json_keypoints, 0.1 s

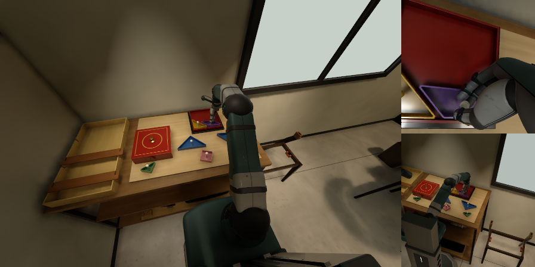R 681 -71 76, -41 32 -86, 72 -46 -52, 11, tips 15 33 125, 24 60 126, 6 60 125. Base. Camera 17 156 731, 64 -14 -75, -22 -98 0
{"arm": {"points": [729.2, -110.0, 178.5, 669.2, -64.0, 84.0, 691.9, -78.4, 67.8], "thumb": [14.9, 33.3, 124.6], "index": [24.4, 59.6, 125.6], "middle": [6.5, 59.8, 125.2]}, "base": [0.0, 0.0, 0.000]}

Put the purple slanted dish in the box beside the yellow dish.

{"arm": {"points": [725.5, -108.0, 174.5, 666.8, -62.9, 79.0, 687.1, -75.7, 64.6], "thumb": [15.2, 35.5, 124.1], "index": [24.0, 57.8, 125.0], "middle": [6.4, 58.9, 124.6]}}
